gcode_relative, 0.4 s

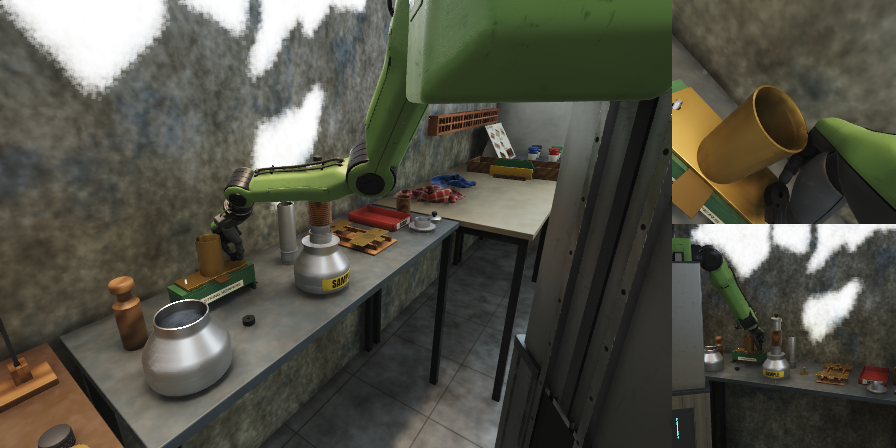R 500 -475 108, -13 -21 -97, 86 -51 0, 15, tips 16 26 125, 15 67 125, 6 45 63, -10 43 56. Base. Camera 170 320 480, 8 -94 -34, -100 -7 -2

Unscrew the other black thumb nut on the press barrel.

G91 G1 X-0.4 Y0.6 Z-0.5 A0.0 B0.0 C0.0 S21.9
M100 (thumb) 0.0 -4.7 0.1
M100 (index) 0.0 3.0 0.0
M100 (middle) 0.0 -1.4 7.0
M100 (ring) 0.0 -2.4 6.6
